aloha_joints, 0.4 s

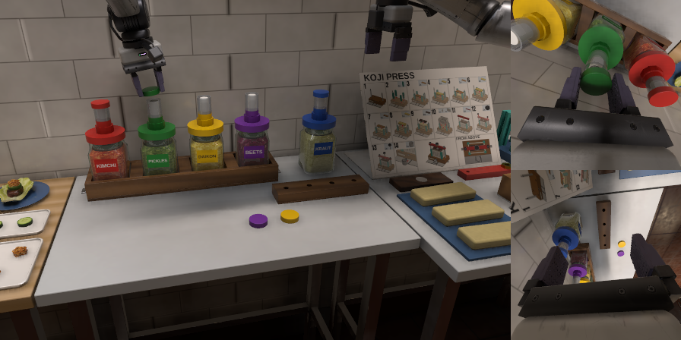R joints -27 -1 -38 137 -19 -115 -53, 160 -61 349, -1 1 -100, -98 17 1, 94. L joints 27 62 -57 87 72 -63 14, 420 441 264, -1 -14 -99, 9 99 -14, 42. Torso joints 700. Base. Camera -560 677 515, 79 -43 -44, -47 -88 0
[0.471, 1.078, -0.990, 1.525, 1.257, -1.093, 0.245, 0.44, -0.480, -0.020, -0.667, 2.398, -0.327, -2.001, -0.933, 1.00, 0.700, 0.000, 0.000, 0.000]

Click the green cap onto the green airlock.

[0.456, 1.060, -0.982, 1.479, 1.301, -1.067, 0.190, 0.35, -0.479, -0.020, -0.667, 2.398, -0.327, -2.001, -0.933, 1.00, 0.700, 0.000, 0.000, 0.000]
